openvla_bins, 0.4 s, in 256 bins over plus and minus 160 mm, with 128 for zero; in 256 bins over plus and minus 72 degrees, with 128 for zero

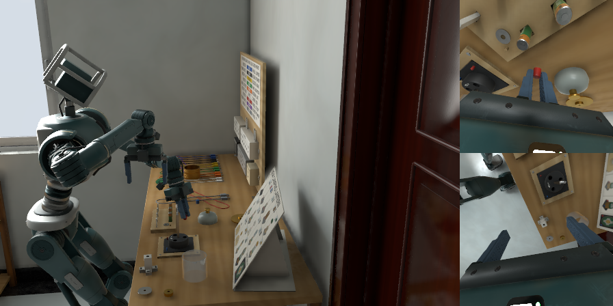R -279 90 1539, 1 96 29, 100 1 -5, 110. L -179 247 1823, 26 96 6, 65 -22 73, 14. Base. Camera 805, -1 -96 -29

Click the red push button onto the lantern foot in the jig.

128 128 128 128 128 128 255 99 145 60 116 147 120 18 128 128 128
